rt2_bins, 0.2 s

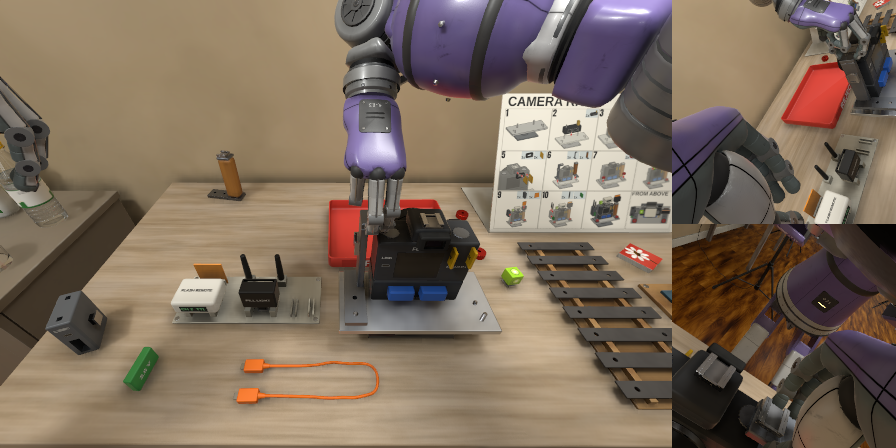R 480 -52 212, 0 2 -100, -100 2 0, 26, tips 15 26 124, 23 67 125, 6 68 125, -10 43 56. L 388 276 319, 0 0 -100, -77 64 0, 14, tips 15 -32 124, 23 -61 126, 7 -62 125, -10 -40 66. Base. Head 0 40. Camera 189 0 439, 77 0 -64, 0 -100 0

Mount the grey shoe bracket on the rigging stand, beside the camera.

0 128 128 126 128 128 128 225 128 128 128 128 128 128 128 128 128 128 128 128 128 128 128 128 128 128 217 128 128 128 128 128 128 128 128 128 128 128 128 128 128 128 128 128
